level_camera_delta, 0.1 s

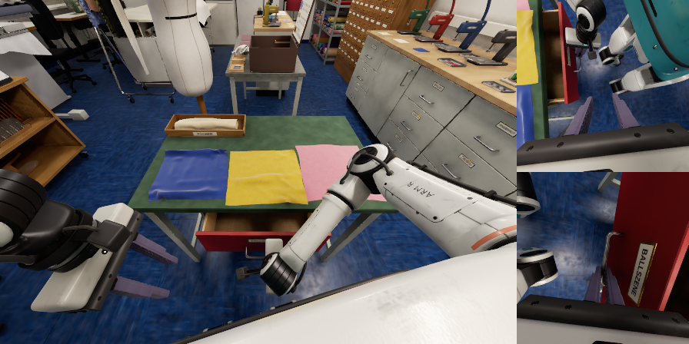R 46 653 174, 1 93 37, 0 -37 93, 10. L -185 391 70, 27 96 -4, 5 -5 -100, 46. Base. Head -14 49. Camera 1290, 0 75 66, 100 0 0

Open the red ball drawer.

R499503471489501502490 L500500500 B500500500 E500500
